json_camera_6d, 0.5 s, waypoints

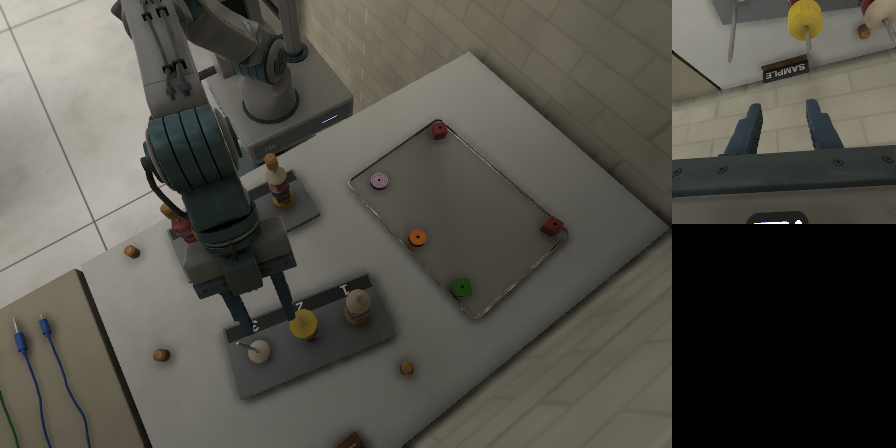R -86 116 456, 21 84 51, 94 -31 12, 43. Base. Camera 712, -1 -40 -92
{"arm": {"position": [-0.086, 0.116, 0.456], "rotation": [-0.263, -0.451, 0.853, 0.941, -0.314, 0.125], "gripper": 0.043}, "base": [0.000, 0.000, 0.000]}

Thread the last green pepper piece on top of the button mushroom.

{"arm": {"position": [0.023, 0.079, 0.467], "rotation": [-0.203, -0.463, 0.863, 0.965, -0.242, 0.098], "gripper": 0.043}, "base": [0.000, 0.000, 0.000]}
